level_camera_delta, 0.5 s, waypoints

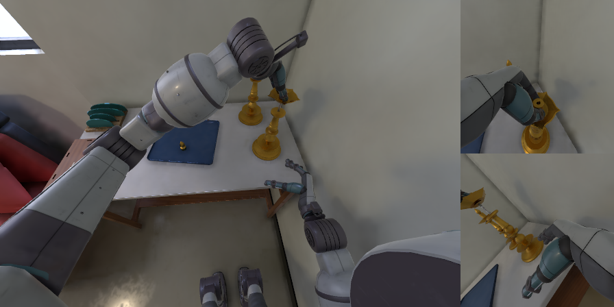R 201 560 290, -66 35 66, 73 8 68, 119, tips 21 -14 152, 30 130 154, 6 130 155. L 185 322 482, 54 84 -2, -4 0 -100, 11, tips 22 -35 153, 23 -77 155, 9 -56 79. Camera 649, 0 82 57, 100 0 0

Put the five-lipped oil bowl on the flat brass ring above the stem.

R500500500t500500500i500500500m500500500 L500508501500500500489t501486497i502514496m500500500
